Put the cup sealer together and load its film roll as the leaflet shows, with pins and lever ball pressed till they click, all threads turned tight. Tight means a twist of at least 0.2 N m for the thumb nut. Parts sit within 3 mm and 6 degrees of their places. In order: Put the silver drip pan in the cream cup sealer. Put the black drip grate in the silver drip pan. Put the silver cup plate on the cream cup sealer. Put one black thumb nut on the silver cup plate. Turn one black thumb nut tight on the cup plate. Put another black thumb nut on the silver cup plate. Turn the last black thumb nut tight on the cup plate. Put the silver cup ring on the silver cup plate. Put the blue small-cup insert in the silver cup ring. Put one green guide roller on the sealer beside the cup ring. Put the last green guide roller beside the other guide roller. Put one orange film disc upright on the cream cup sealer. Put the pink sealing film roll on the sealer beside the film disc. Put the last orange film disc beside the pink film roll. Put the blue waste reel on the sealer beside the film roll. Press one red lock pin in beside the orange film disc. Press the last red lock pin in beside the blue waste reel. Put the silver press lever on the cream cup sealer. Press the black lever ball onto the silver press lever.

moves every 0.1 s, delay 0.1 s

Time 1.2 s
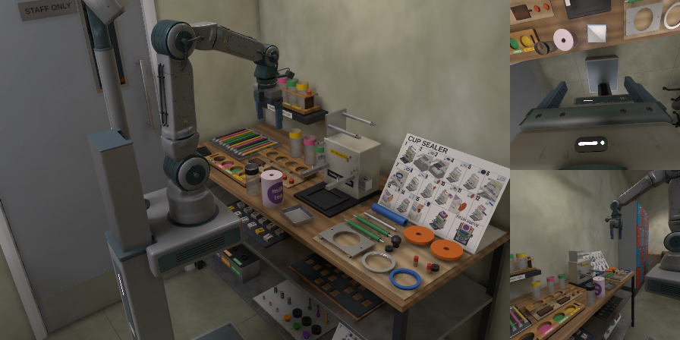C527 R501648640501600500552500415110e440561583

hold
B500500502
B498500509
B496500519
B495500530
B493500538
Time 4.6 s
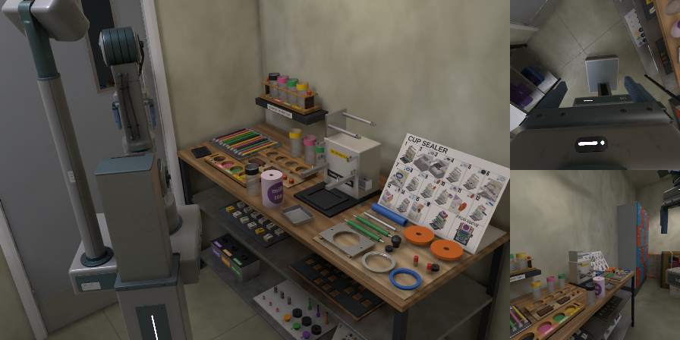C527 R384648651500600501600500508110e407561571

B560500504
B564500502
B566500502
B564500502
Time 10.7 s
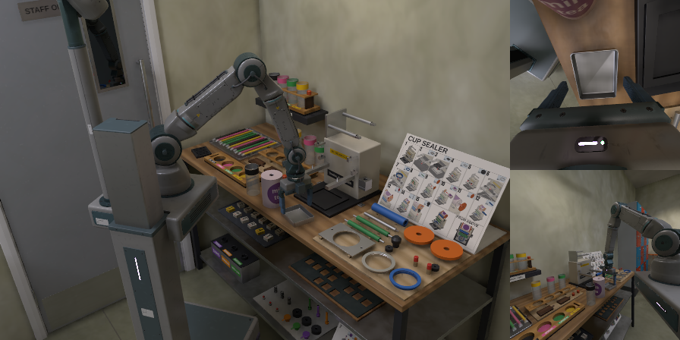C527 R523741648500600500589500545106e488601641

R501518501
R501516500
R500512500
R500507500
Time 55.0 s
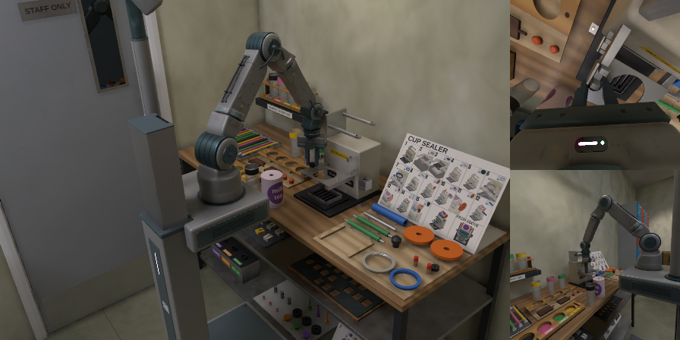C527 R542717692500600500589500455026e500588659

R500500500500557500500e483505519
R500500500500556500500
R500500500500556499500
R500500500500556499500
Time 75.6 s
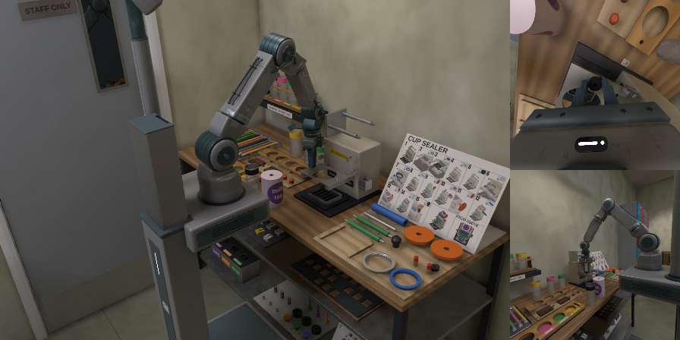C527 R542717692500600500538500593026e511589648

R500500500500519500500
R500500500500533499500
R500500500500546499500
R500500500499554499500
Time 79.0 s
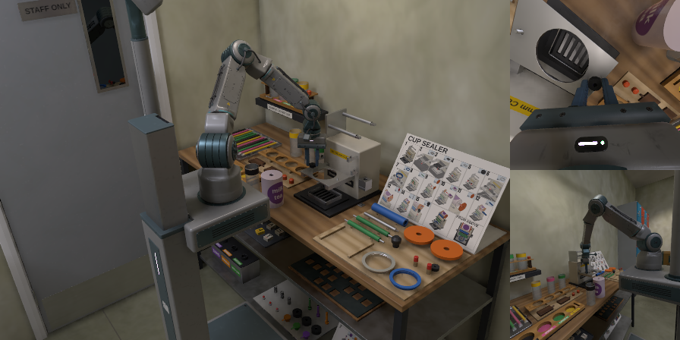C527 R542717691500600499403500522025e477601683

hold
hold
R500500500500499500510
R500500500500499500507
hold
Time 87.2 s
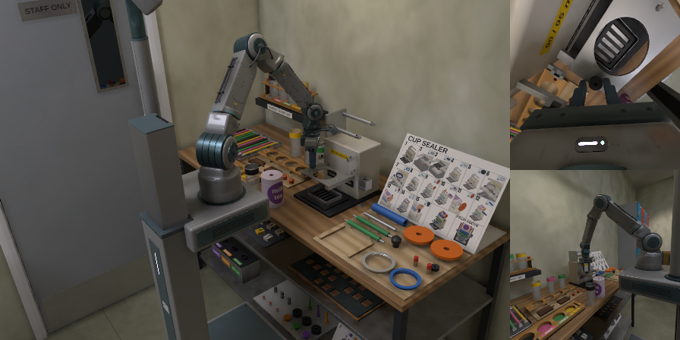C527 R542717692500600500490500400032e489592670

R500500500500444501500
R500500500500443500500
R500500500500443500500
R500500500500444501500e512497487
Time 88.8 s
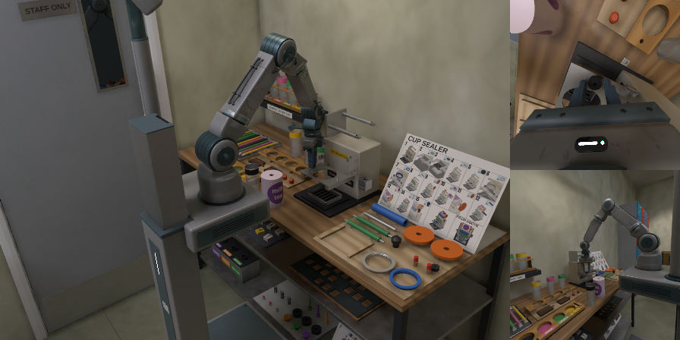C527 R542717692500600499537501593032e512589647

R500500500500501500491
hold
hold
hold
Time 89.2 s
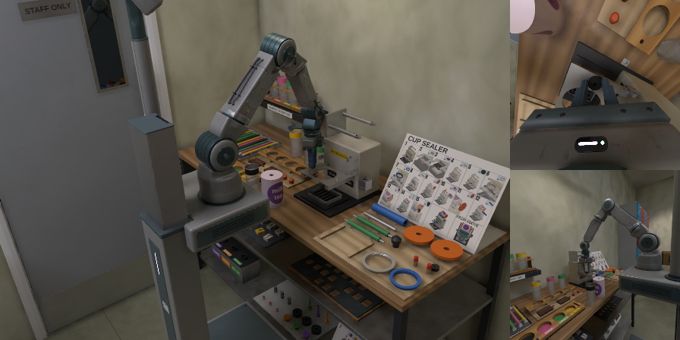C527 R542717692500600499538501593026e512589647

R500500500500503500500
R500500500500514500496
R500500500500527500500e491498509
R500500500500541499500
R500500500500551499500
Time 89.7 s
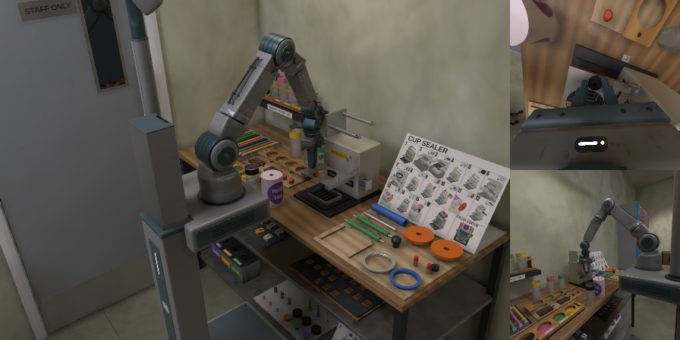C527 R542717692500600499555501584026e510589649

R500500500500555499500
R500500500500556499500
R500500500500556499500
R500499500500556499500
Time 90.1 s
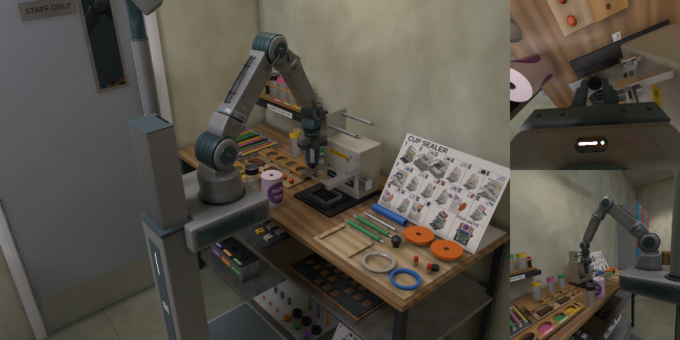C527 R542717692500600499598500522026e504588655

R500499500500556499500
R500499500500556499500
R500499500500556499500e483503518
R500499500500554499500
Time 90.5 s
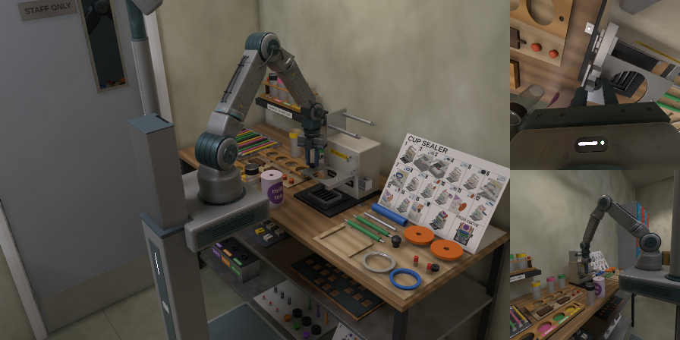C527 R542717692500600500583500445026e499589661

R500499500500545499500
R500499500500533500500
R500499500500518500500
hold
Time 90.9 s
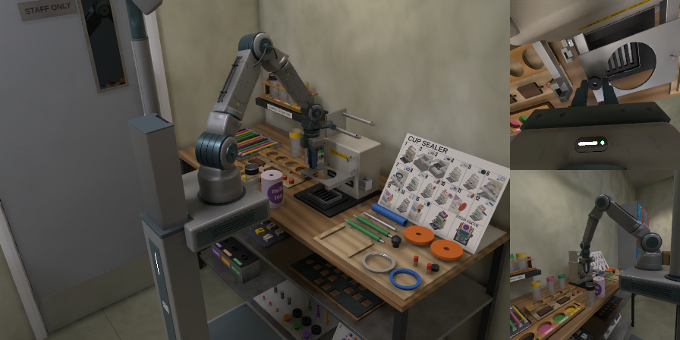C527 R542717692500600500532500405026e493590666

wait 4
R500498500
hold
hold
R500498500500500500490
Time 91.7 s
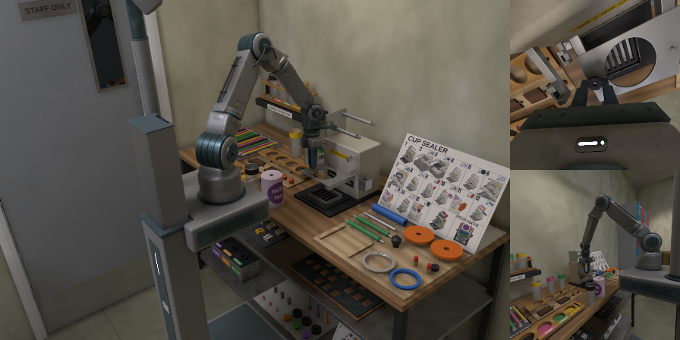C527 R542717692500600500527500404026e493590667

hold
hold
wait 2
R500498501500503500500
R500498501500506500500
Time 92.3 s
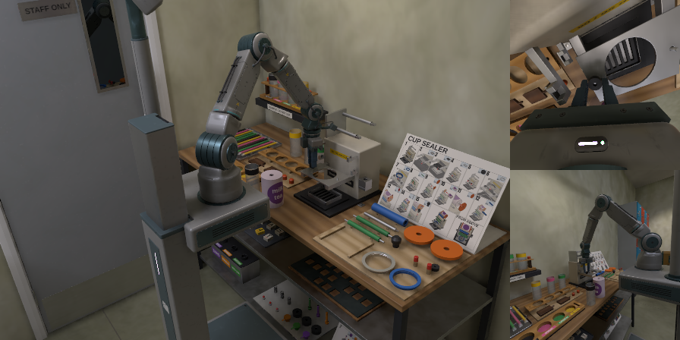C527 R542717692500600500527500404026e493590667

R500498501500509500500
R500498500500511500500
R500498500500512500500
R500498500500512500500
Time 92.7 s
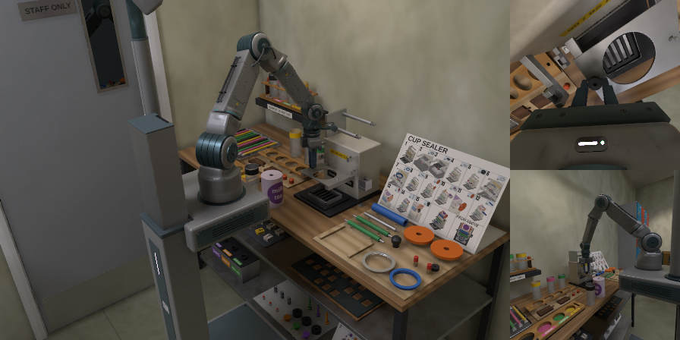C527 R542717692499600500514500401026e492591668

R500498500500512500500
R500498501500512500500
R500498501500512499500
R500498501500512499500
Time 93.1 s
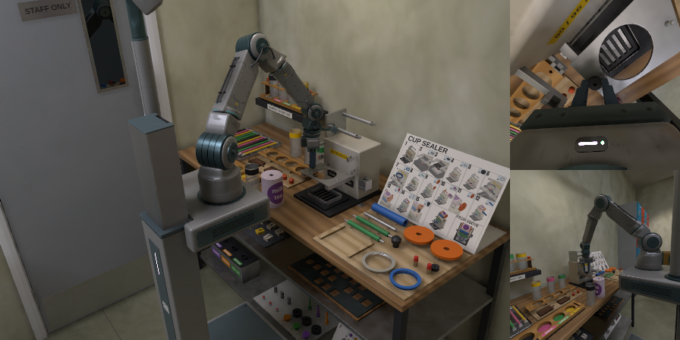C527 R542717692499600500496500400026e491591669

R500498501500511500500
R500498501500511500500
R500498501500512500500
R500498501500512500500
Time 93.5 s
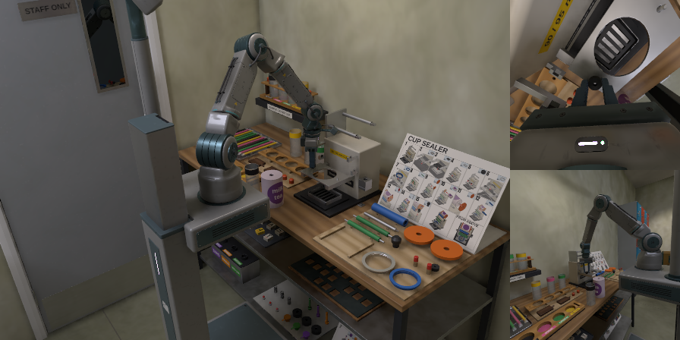C527 R542717692500600500480500402026e490592670

R500498501500512500500
R500498501500512500500
R500497501500512500500
R500497501500512500500
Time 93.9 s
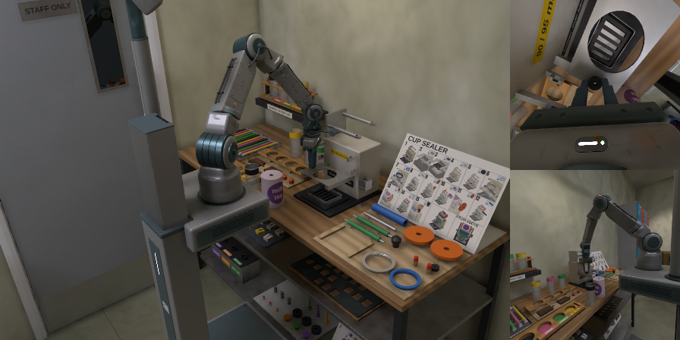C527 R542717692500600500463500407026e488592671

R500497501500512500500
R500497501500512500500
R500497501500512500500
R500497501500511500500
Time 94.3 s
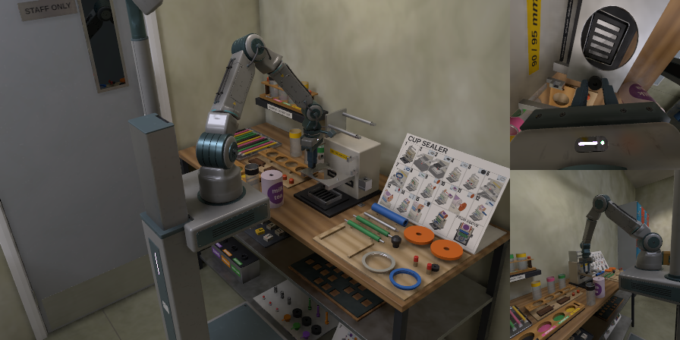C527 R542717692499600500448500414026e487593673

R500497501500509500500
R500497501500506500500
R501497501500505499500
R501498501500505499500
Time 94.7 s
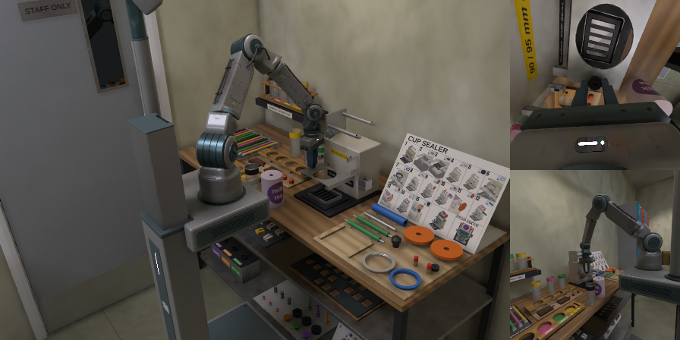C527 R542717692499600500440499420026e486594674

R501498501500505500500
R500498501501504500500
R500498501501504500500
R500498501500505500500
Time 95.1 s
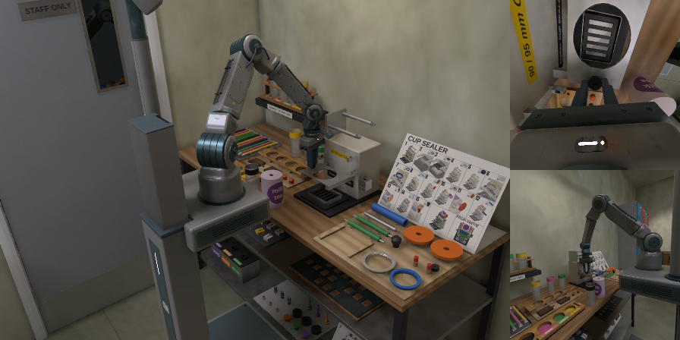C527 R542717692500600500435500424025e486594674

R500498501500505500500
R501498501500504499500
R501498501501504499500
R501498500501505500500e496501502
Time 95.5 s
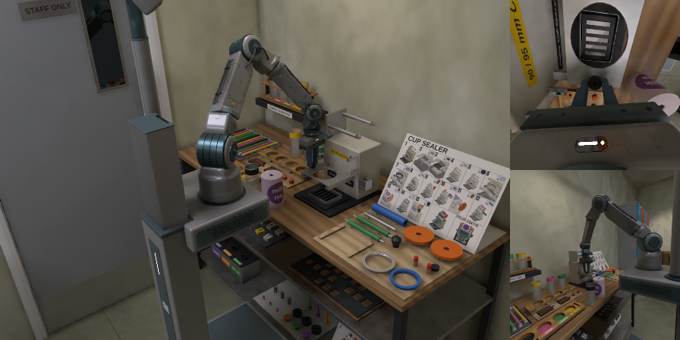C527 R542717692500600499431499428025e485594675

R501498501500508500500
R501498501500510500500
R500498501500509499500
R501498501501506499500
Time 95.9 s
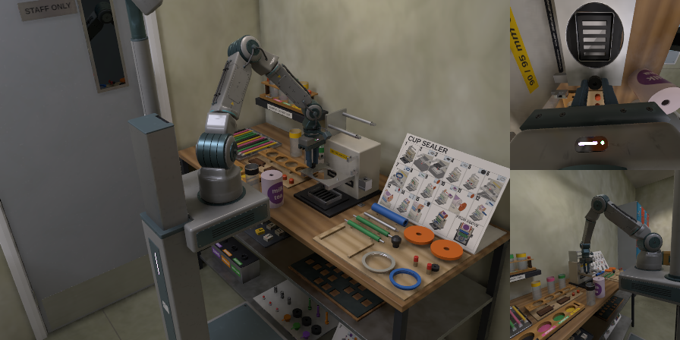C527 R542717692499600499424499435025e484595676

R500500500500499500500
hold
hold
hold
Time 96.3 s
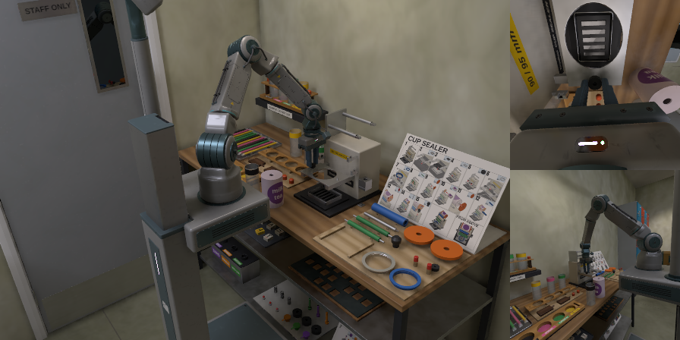C527 R542717692500600499423499436025e483595676

hold
R500500500500503500500
R500500500500506500500
R500500500500506500500
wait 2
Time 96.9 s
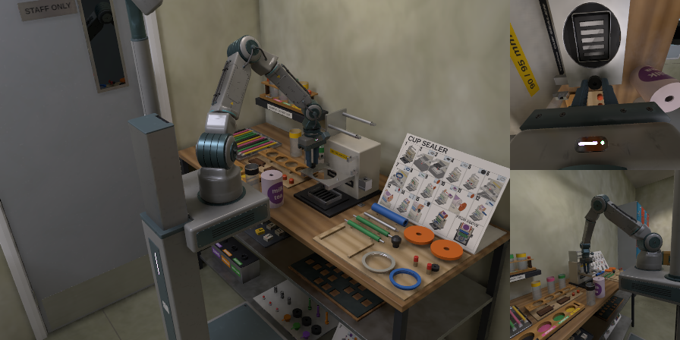C527 R542717692500600499420499440025e483596677

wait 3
R500501500
hold
hold
R500501499500504500500
R500501499500506500500
R500501499500507500500
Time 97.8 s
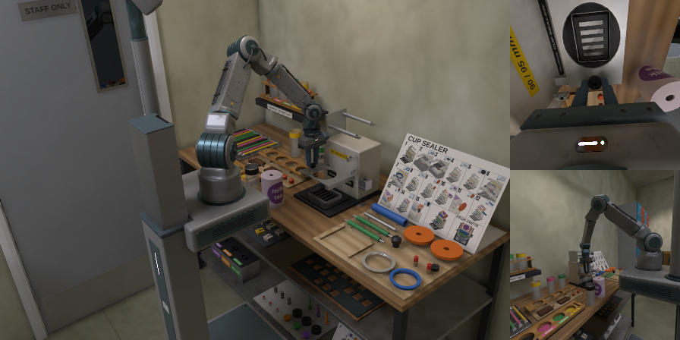C527 R542717692500600500419499441025e483596677

R500501500500507500500
hold
hold
R500501500500502500510
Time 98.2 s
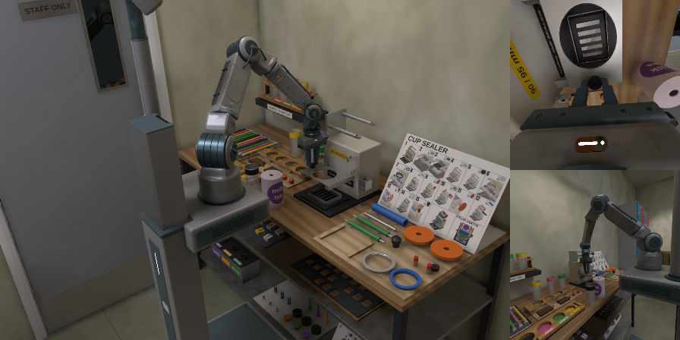C527 R542717692500600500415499447025e482596677

R500501499500502500508
hold
hold
hold
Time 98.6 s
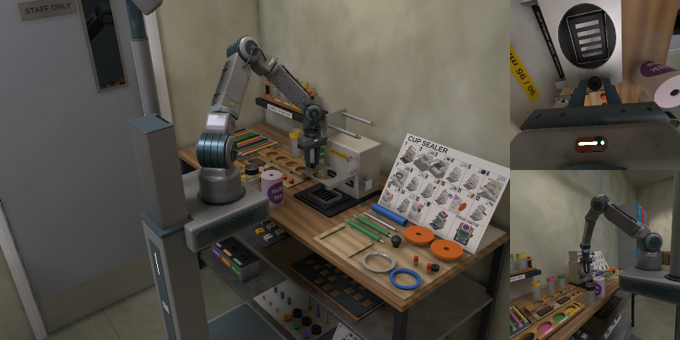C527 R542717691499600500414499449033e482596677

hold
R500493500
R501487499
R503487494500498500500
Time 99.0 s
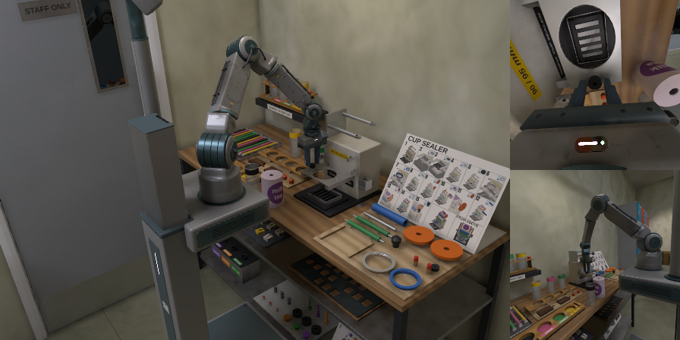C527 R542715691500600500414499449033e482596677

R507492487500495500500
R514495474500491500500
R519497463500488501500
R524498452500485501500
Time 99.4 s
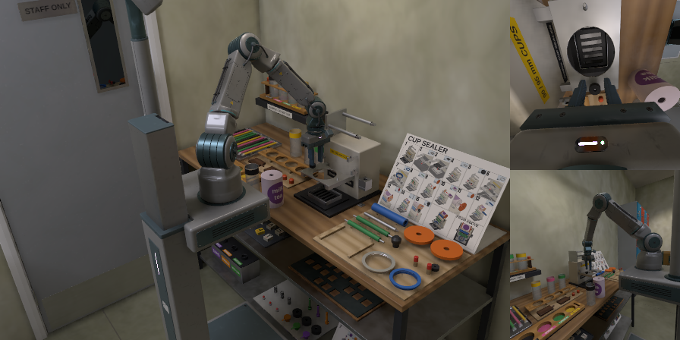C527 R546712684500600500419500441033e484592673

R528499447500483500500
R531500444500481500500e532496474
R531501444500481500500
R533504445500481500500
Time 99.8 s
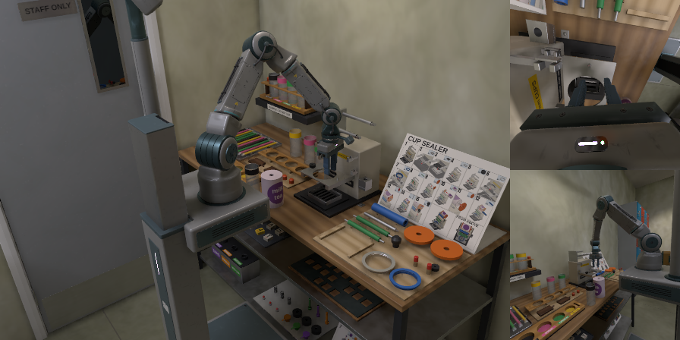C527 R558712662499600500436499423033e497589663

R534506447500481500509
R536509448500481500500
R536510449500481500500
R536511449500481500500
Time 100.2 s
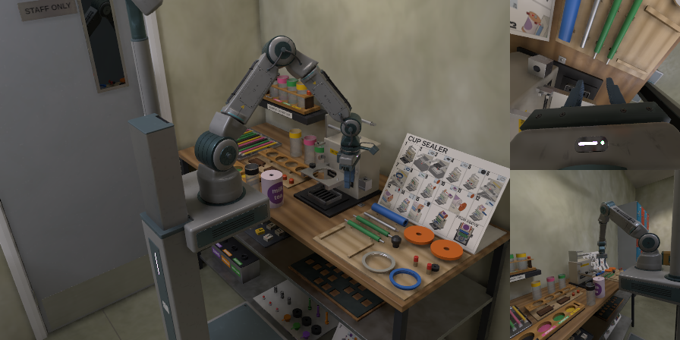C527 R573715640500600500460500408042e512591651

R536513449500481500500
R536514449500481500500e533520469
R535514449500481500500e531522469
R535514450500481500500
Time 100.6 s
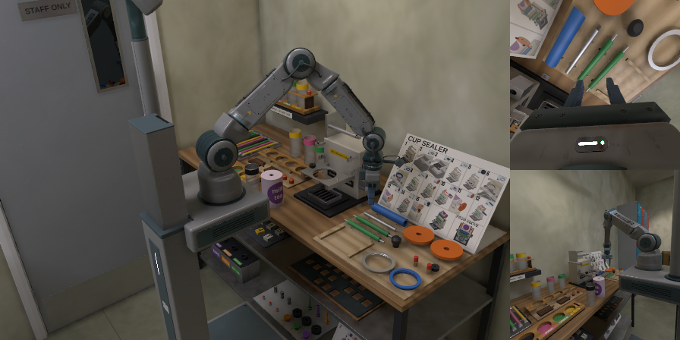C527 R589720619499600500486500401042e527599637

R536513450500481500500
R537513450500481499500
R537512450500482499500
R537512451500482500500
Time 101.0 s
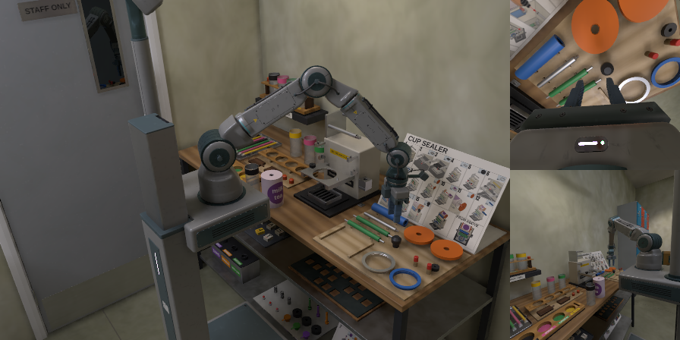C527 R604726598500600499514500401042e539610622

R536513450500482500500
R532517448500481499500
R528519448501481499500
R522519451501483500500
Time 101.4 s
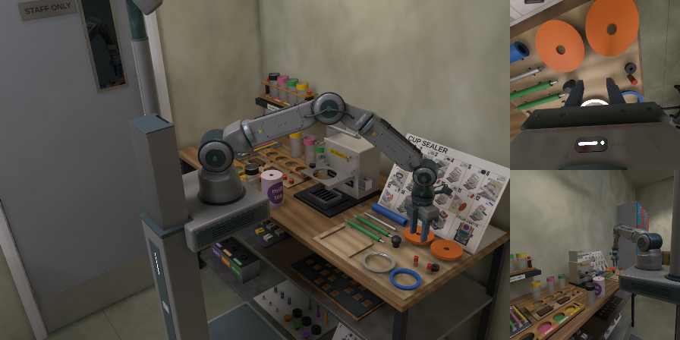C527 R619732577500600500540500408042e548625605

R517518458500486500500
R512514469500490499500
R508509480500493499500
R504504490
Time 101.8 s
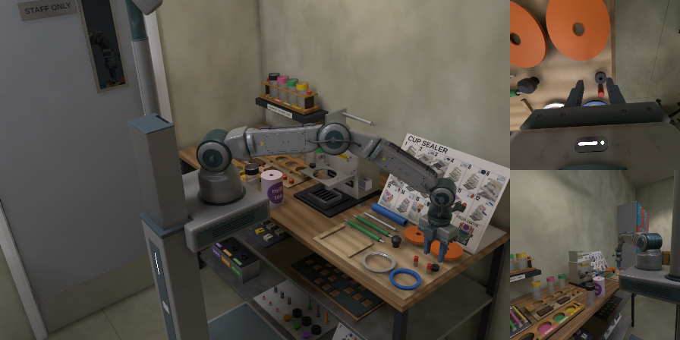C527 R625739561500600500556501417042e550644590

hold
hold
hold
R500507499
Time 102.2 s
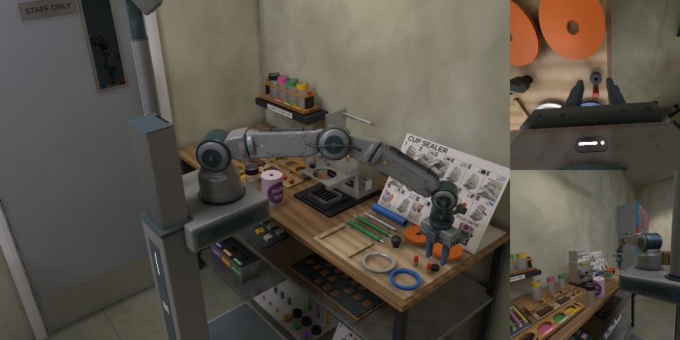C527 R626739559500600500557500418042e550647588

R500514498
R499519498
R500517499
R500511500
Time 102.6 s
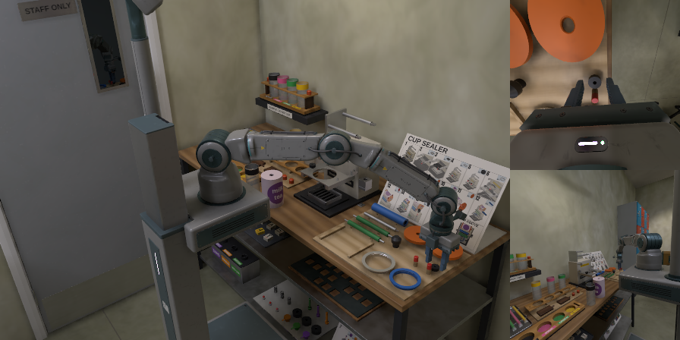C527 R626745559500600500557500418042e550651587

hold
hold
R500499501500499500472
hold
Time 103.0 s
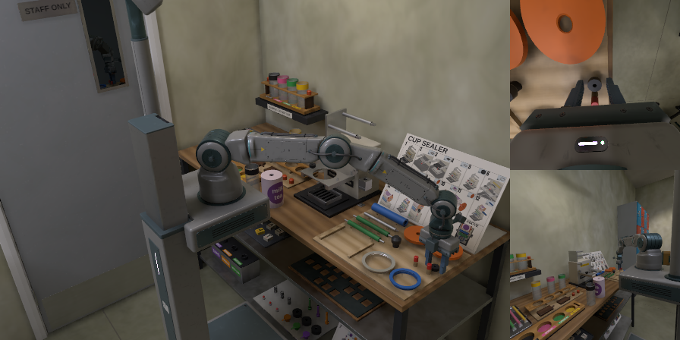C527 R626747559500600500557500418042e550653587

hold
hold
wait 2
R499493500
R499487501
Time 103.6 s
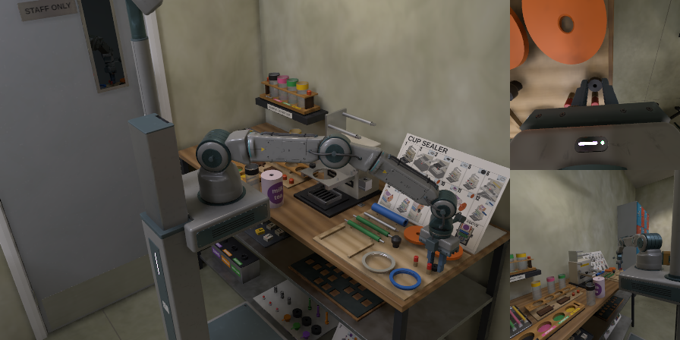C527 R626747559500600500558500419026e550653587

R497485508500497499500
R492488518500494500500e500471517
R486486531500489500500e499460526
R481483541500484500500
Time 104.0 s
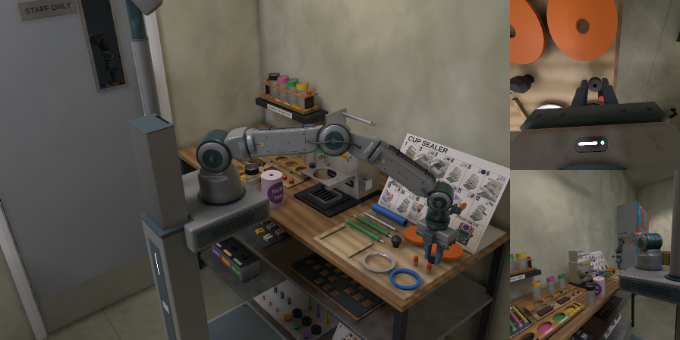C527 R624741564500600500563500422026e550644590

R476481549500481500500
R471482552500479501500
R466482553500478501500
R461482551500478501500
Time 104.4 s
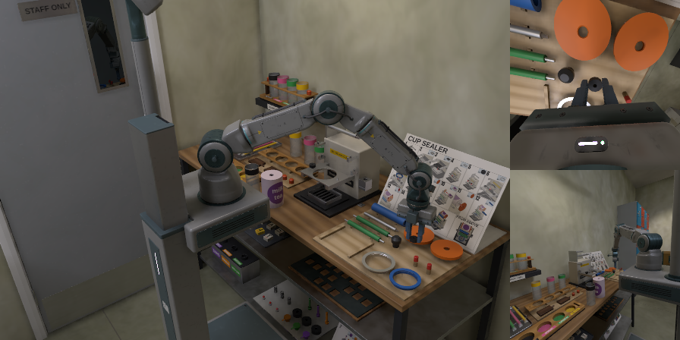C527 R613734584501600500582499443026e547624602

R459483550500478501500
R459484550500478501500
R460484550500478501500
R461484550500478501500
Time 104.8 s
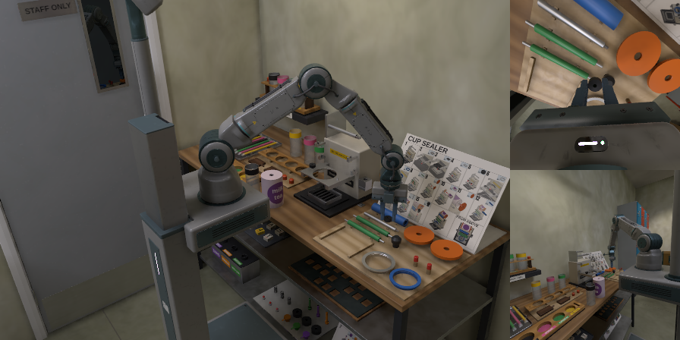C527 R596727605501600500596499472026e538606612

R461484550501478500500
R460484550501478500500e474473522
R458484548500478501500
R458485548500479501500
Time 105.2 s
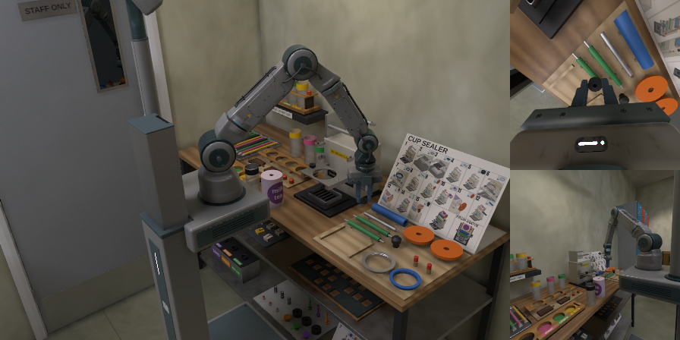C527 R579720626501600500600499504026e527593621

R460485549500478500500
R464485551500477500500
R474486554500477501500
R486488555500478501500
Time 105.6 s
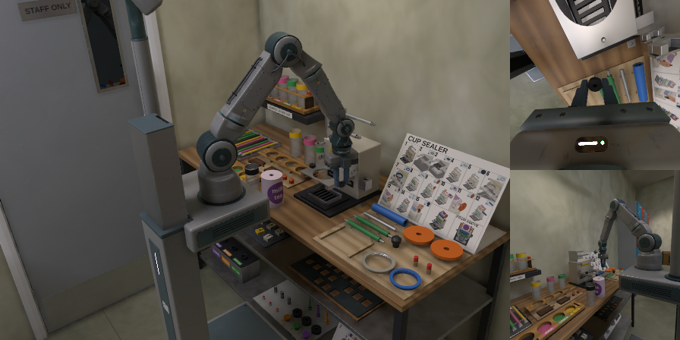C527 R563714646501600500593499536026e515584629

R498491546500482500500
R503496534501487500500
R504502519501493500500
R503507508
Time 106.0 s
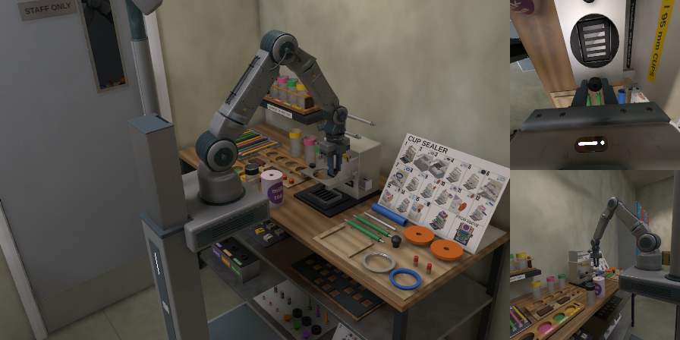C527 R561711664500600500582500557026e512584636

R501506502500499500500
hold
hold
hold
hold
